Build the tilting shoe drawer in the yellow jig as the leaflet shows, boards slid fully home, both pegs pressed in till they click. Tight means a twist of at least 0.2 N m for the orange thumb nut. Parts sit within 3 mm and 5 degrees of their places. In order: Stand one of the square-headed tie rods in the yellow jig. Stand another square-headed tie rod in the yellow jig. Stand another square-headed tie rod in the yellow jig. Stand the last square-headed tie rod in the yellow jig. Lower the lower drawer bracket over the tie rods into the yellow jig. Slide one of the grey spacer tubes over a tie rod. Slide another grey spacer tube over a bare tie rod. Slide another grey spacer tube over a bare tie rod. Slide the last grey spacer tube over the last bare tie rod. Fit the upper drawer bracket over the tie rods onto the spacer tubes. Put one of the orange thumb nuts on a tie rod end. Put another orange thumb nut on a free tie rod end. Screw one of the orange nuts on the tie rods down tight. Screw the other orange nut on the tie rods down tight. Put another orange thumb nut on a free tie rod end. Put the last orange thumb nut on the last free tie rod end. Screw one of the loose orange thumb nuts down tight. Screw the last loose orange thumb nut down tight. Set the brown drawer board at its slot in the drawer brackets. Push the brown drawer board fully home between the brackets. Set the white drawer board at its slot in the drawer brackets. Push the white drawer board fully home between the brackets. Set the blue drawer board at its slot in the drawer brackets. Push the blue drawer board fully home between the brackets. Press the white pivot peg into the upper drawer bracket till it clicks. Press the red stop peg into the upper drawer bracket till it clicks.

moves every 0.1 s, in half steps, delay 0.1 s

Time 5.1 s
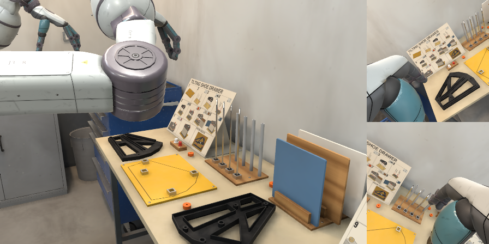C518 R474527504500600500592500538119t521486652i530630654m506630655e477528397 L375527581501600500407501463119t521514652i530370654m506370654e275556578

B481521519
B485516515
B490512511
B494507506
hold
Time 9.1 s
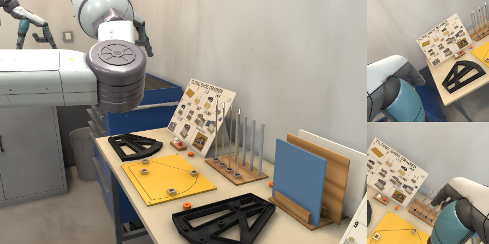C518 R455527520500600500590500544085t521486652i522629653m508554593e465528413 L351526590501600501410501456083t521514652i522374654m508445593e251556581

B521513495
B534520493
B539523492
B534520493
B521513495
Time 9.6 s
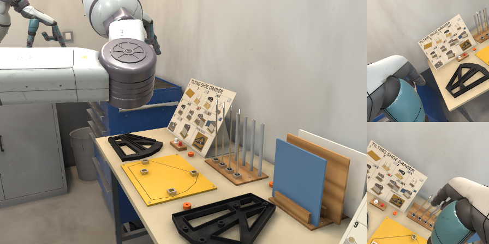C518 R464526528500600500590499543085t521486652i522629653m508554593e472528421 L360526599501600501409501458083t521514652i522374654m508445593e261556592

hold
hold
hold
hold
hold
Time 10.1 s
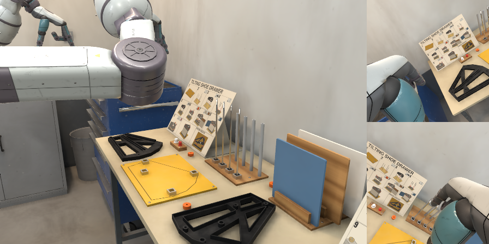C518 R467526531500600500591499542085t521486652i522629653m508555593e475528425 L364525603501600501409501459083t521514652i522374654m508445593e266556598

hold
hold
hold
hold
hold
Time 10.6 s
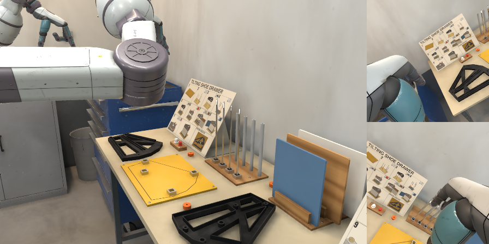C518 R468527532500600500591500542085t521486652i522629653m508555593e476528425 L365526605501600501409501459083t521514652i522374654m508445593e266556598

hold
hold
R512500492499496496500t500501500i500492502e505484477 L513506494501504497500t500499500i499502500
R526498481500490492500t500504501i500488502e508482460 L527512487505508496500t500496501i500505500
R543498470501486489500t500508501i500486501e512490438 L546522479508514493500t500492501i500507500
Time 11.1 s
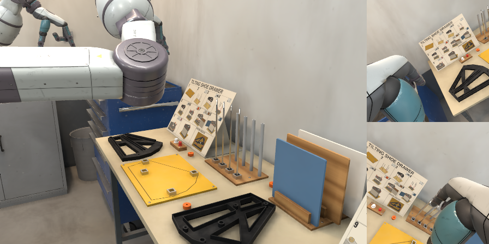C518 R469527532501600499590499543084t522487652i522627653m508555593e476527424 L366527605501600501409501459082t521513652i522376655m508445593e266556598

R558502465502480487500t500510501i500489500e510506432 L561530475512520490500t500490501i500506499
R572502456500476481500t500511500i500490500 L577540472515524487500t500489500i500506498
R579500452500472479500t500510500i500490499 L587544469516528484500t500490500i500506499
R584502448501470477500t500510500i500489493 L590546466517530482500t500490500i500508500
R586502446501470477500t499510500i501490488 L587546464517532482500t500490500i500510496
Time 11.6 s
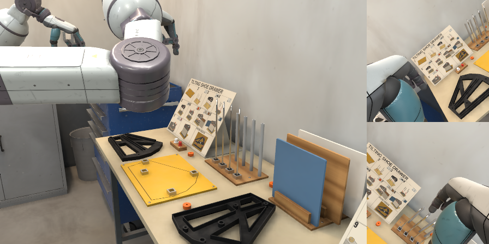C518 R484527523515599501580488558059t522501653i522607654m508555593e478527406 L383535599510599511404512477061t522499653i522389654m508445593e266557598

R586502446500470475500t500510497i502491484e496518394 L586544467519532481500t500490497i501511490
R586502446501468477500t501511491i503491488 L584544467519532481500t501489490i502510485
R586504446501468477500t502511483i502491493 L583544470519532481500t502489484i502508485
R588502445501468477500t502509483i501491498 L581542470517532482500t502491484i502508491
R584504446502470474500t501508489i501490500 L577542472517532482500t501493489i502509496
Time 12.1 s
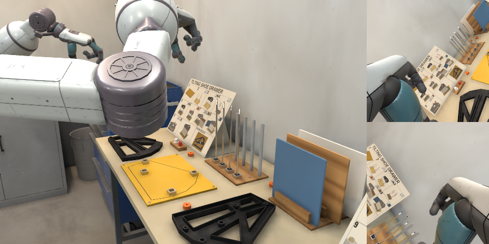C518 R507527510534594507558473577033t523519644i525589636m508555593e478532382 L405545591528594522404527507034t523481644i524407639m508445593e268557599

R581510450503470476500t500509496i501490500e478520417 L575540472517532482500t500493495i501510499
R574518454501470477500t500510499i501495500 L576540474519532481500t500491499i501510500
R568520458501468477500i500496500 L574538475519534481500t500492500i500505500
R556530466501470477500t500506500i500498500 L570538476517532482500t500494500i500505500
R549530470502474479500t500507500 L565536480515528483500t500494500i500504500
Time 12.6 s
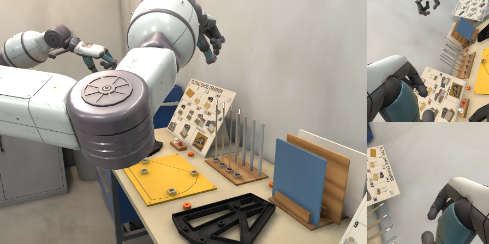C518 R527530499549585519528464589013t524533633i526578635m508555593e473537363 L425555584547585526414536537015t524468634i526420635m508445593e271550602

R536532476500476481500t501500499i501496498m500500499 L557532482514524485500t500499500i500501500e526474517
R529532480501478483500t501508495i502488494m500500496 L550528486513522488500t501496498i502508497m500500498e538530507
R523534486501478483500t500499500i500501500m501500500 L548526485511522488500t500502500i500501500m501500500e544572499
R520540490500478481500t499502501i499504502m500500501 L552528484513524488500t500498500m500500501
R520554490500474479500 L561536481514528485500t500499500i499500500m500500501
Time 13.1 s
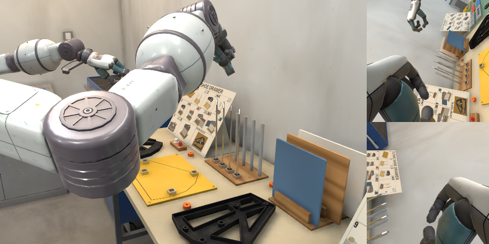C518 R536537494558576531503461592001t525540631i528570632m509554591e468542353 L439562580561575524429539559006t524463633i527427634m508446592e279550605

R517564488499470477500t500501501 L571538478518532484500t501489495i502510495m500500497
R512568492501468477500e485526478 L574540477518532484500t500499500i500499500m500500501
R509572495501468477500 L574540477520532483500t499500502m500500501
R506574498500470475500 L574540477518532484500t499503503
R504572499500470475500 L574538477518532484500
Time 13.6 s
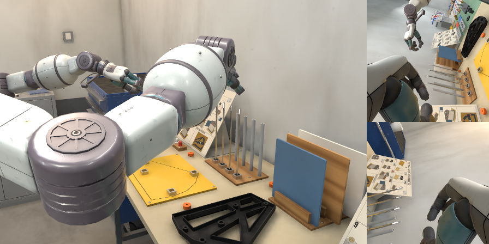C518 R540552493561564546472463589005t524540633i526576635m508555593e465549347 L457571574576563517452536580003t524459632i527426634m509446593e297571602

R504572499499468475500 L576540476517532482500
R506572498499468475500 L578542475519532481500
R506572498499468475500 L582544474520532483500
R506574498500468475500e486564529 L585542476520530483500
R506572498500468475500e489554533 L586544475520530483500
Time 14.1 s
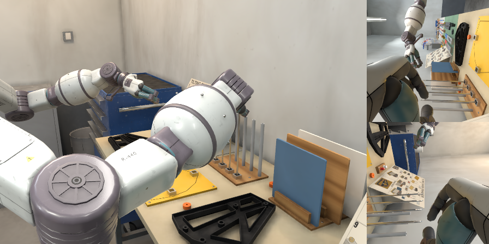C518 R541569493559551562443472577005t524540633i526576635m508555593e461566351 L477581568587550503482527595005t524460634i527424635m509446593e320590593

R506574498500470475500e490548537 L588546474520530483500
R506574500499470475500 L590546474520530483500
R508576500499470475500 L594548473518530484500
R508576500499470475500 L596550472519530486500
R509578510499472477500e505522551 L595550468517526486500e612488456
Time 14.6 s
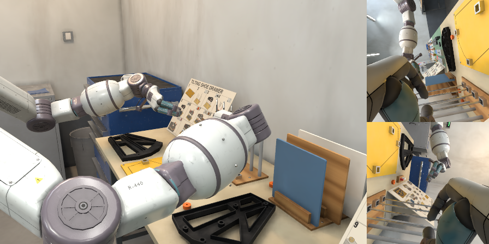C518 R542587493550539578420487558005t524540633i526576635m508555593e458579361 L500592560592537486511511599005t524460634i527424635m509446593e348597582

R508578527498476480500e511516562 L589550464513518489500e598486459
R507574544498484486500e513514567 L576552462509510495500
R505558555498492492500 L560546464
R505540551 L543536470
R502526539 L530526476
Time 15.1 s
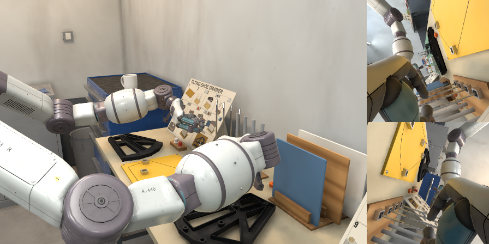C518 R543605501540532586409499542005t524540633i526576635m508555593e460584376 L521604551591532475527500596005t524460634i527424635m509446593e372595571

R501516523 L519516486
L508508493500500500500
hold
hold
R500500500
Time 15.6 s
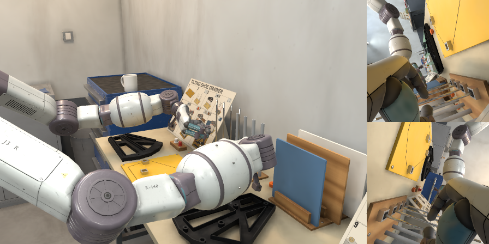C518 R544609506540532586409500543005t524540633i526576635m508555593e460585382 L526608548591532475527500596005t524460634i527424635m509446593e376595567

hold
hold
R503502510 L509504495
R506506519 L518508492
R510510531 L528512489
R512512532 L530514489
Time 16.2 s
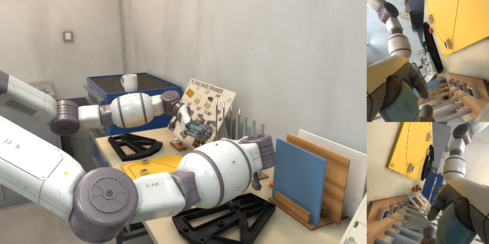C518 R544609508540533586409500543005t524540633i526576635m508555593e460585384 L527609547591532475526500596005t524460634i527424635m509446593e378595566

R511510528 L526512490502498499500
R507508521 L518508492
L509502495
R501500504 L504500499
hold
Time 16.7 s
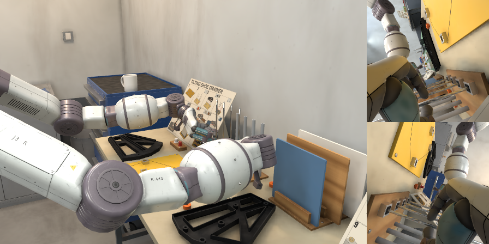C518 R546612514540533586409500543005t524540633i526576635m508555593e461584391 L533611545591532476526499597005t524460634i527424635m509446593e383593563

Rt500502500i500499500 Lt500496500i500501501
Rt500505500i501496500 L500500500t500493500i500504501
Rt500505500i501495500 Li500505500
Rt500504500i500495500 Lt500496500i501506500
Rt500503500i500495500 Lt500497500i501506500
Rt500503500i500495500 Lt500497500i501505500
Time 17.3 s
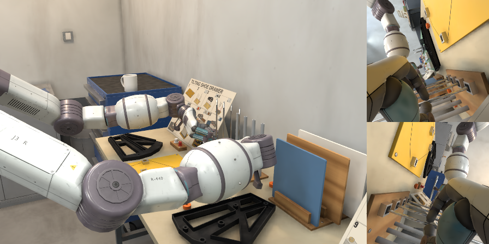C518 R546612514540533586410500543000t524545633i527571635m508555593e461584391 L533611545591532476526499597000t524453634i527429636m509446593e383593563

Rt500503500i501495500 Lt500496499i500504499
Rt500500499i500500499 Lt500499498
Rt500503498i500497498m500500498 Lt501497497i501504497m500500497
Rt500504498m500499496 Lt501496497i501505496m500501496
Ri501496499 Lt501494498i501506497m500500496
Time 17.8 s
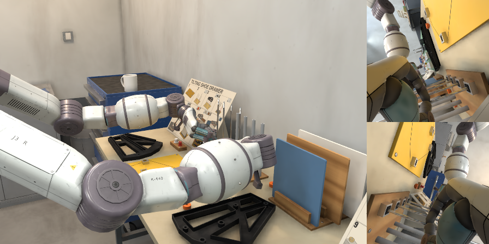C518 R546612514540533586410500543000t524547633i528568635m508555592e461584391 L533611545591532476526499597000t524452633i527433636m509446592e383593563

R499498498i501496498m500500496 L498498501m500500496
R499496496m500500496 L496496501m500500496
R499490498m500500496 L498490501m500500496
R500484500m500500496 L498486501
Rm500500496 L500488500t501495497m500500496
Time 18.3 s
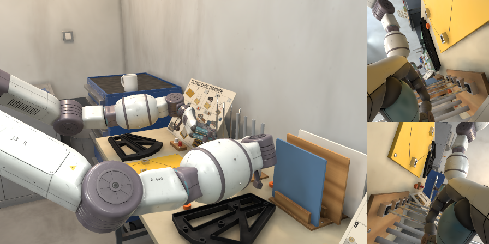C518 R546611514540533586410500543000t524548633i528567635m508554586e461584390 L532611545591533476526499597000t524452634i527433636m509446585e382593563

R499496498i501495497m500500496
Rt501504498m500500496 Lm500500496
R500500500t501505498m500501497
Lm500499498
Ri501494497m500501499 L500490500
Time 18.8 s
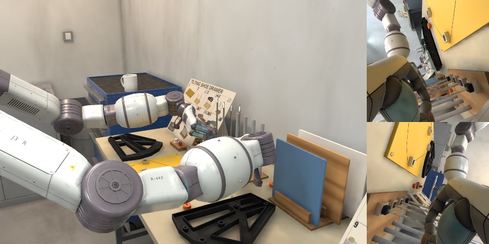C518 R546610514540533586410500543000t524547633i528567635m508554580e462584390 L532609545591533476526499597000t524452633i527433636m509446580e382593564

L500476500
L493464498501500502500
L481462491501500504500e482492524
R500490500e506490494 L461470483502500508500
R500474500 L437484474504500511500
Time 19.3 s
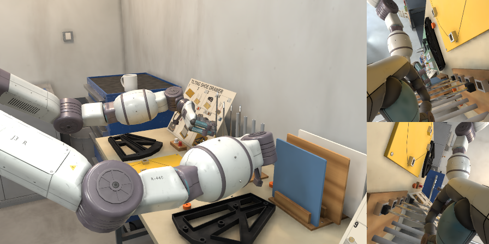C518 R546609514540533586410500543000t524547633i528567636m508555579e462584390 L531604544591534476525499597000t524452633i527433636m509445579e381592566

R492462496498500501500 L415498464507502517500
R476464491494500502500 L403502459508502518500
R453472485489500504500 L398502455508502520500
R426486479485500507500 L397506453507502521500e430500543
R408498472482498508500e488492416 L398504455507502521500
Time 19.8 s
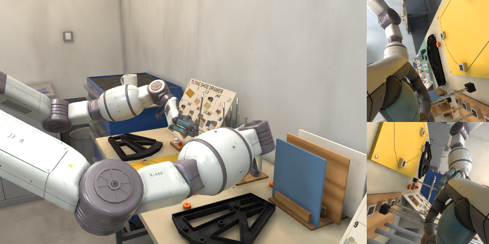C518 R542602512540536584410500543000t524547633i528567636m508555579e462581383 L511603536586547479525497597000t524452633i527433636m509445579e364595576

R396504468478498509500e487484412 L398504456507502521500
R391504467476498510500e489478418 L400504456507502521500
R387506466476498510500e487476424 L403504457507502521500
R389506468476498510500e490474434 L412506460506502519500
R394504468476498510500e493472444 L425506467505502517500
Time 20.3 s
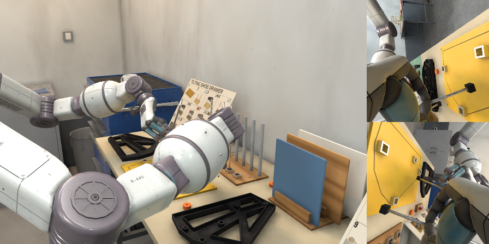C518 R516604504537554575410502543000t524547633i528567636m508555579e459578362 L485604524576562482526496596000t524452633i527433636m509445579e349593585

R404506474478498509500e494474456 L447512477504502513500
R419506477482498508500e496478466 L469518487
R440510483487498506500 L486520494
R463520490491498505500 L496514499501500502500
R484520495 L500502500
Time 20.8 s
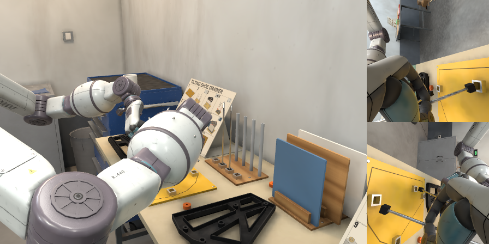C518 R494606497534568565409505542000t524547633i528567636m508555579e458572351 L472608519571569484527495596000t524452633i527433636m509445579e343592588

hold
hold
R500498500501500502500
hold
hold
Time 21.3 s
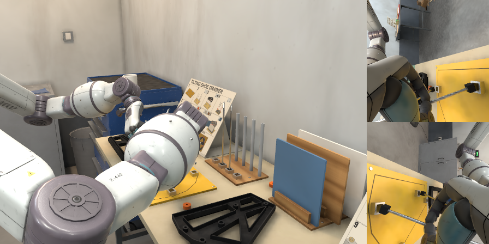C518 R492608496533570564409504542000t524547633i528567636m508555579e457573351 L473608519570569484527495596000t524452633i527433636m509445579e343592588

R500506500502500499500 L502504499
R500510500504502499500 L501506497501500502500
R498512501 L501510497
R500508500 L500508500
R501506502 L500508500
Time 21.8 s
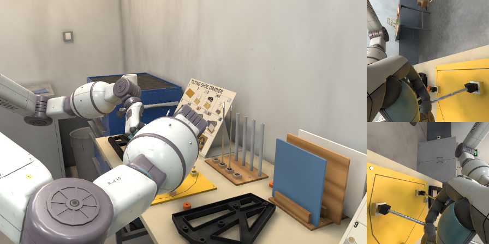C518 R492610496533568565410503543000t524547633i528567636m508555579e456574350 L473609518570570484527495596000t524452633i527433636m509445579e343592587

R501506504 L502504499
R501502504501500497500 L504502499501502497500
R498502501505500494500 L501500497500502494500
R493498498507498489500 L494500495502502487500
R487498493510498486500 L487498493505502482500
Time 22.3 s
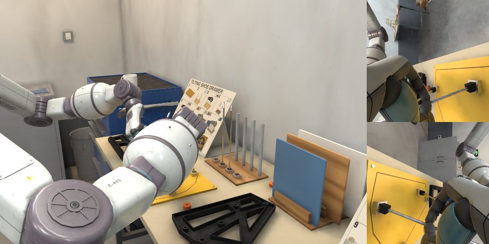C518 R492611497534568565410504543000t524547633i528567636m508555579e456575350 L473610518570569484528494596000t524452633i527433636m509445579e343593587

R483496493513496481500 L483498493505504477500
R481500491514496479500 L481500491507504477500
R479502492514496477500e479504467 L480500490507504475500
R478502490514496477500 L478500490509504474500
R482500489517496480500 L479502494503504476500
